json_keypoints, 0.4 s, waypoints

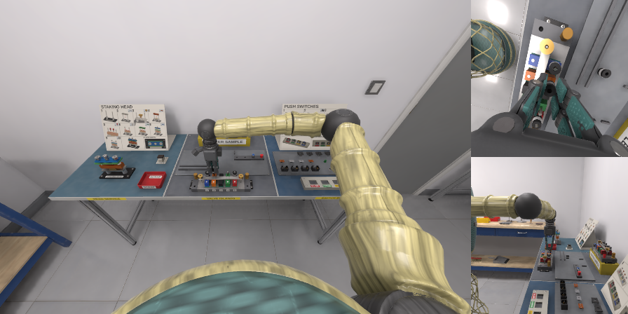R 700 3 102, 1 0 -100, 99 -16 1, 19. Head -10 42. Camera 133 -14 680, 73 -13 -67, -17 -99 0
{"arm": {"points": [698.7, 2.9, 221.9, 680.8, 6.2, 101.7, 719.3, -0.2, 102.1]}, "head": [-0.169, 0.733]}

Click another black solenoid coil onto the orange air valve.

{"arm": {"points": [698.3, 2.5, 212.2, 684.5, 5.2, 92.1, 714.7, 0.2, 92.4]}}
